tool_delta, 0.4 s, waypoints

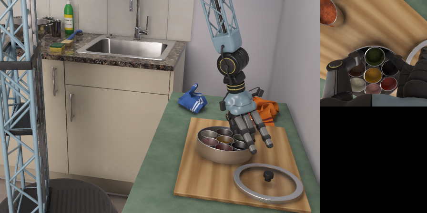R 318 581 1215, 24 97 3, 33 -5 -94, 62, tips 0 -40 176, 30 124 157, 0 46 178, -30 124 157. Camera 642, 2 37 93, 100 -5 0

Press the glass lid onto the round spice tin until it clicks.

R506521464497504513501t500500500i500500500m500500500r500500500
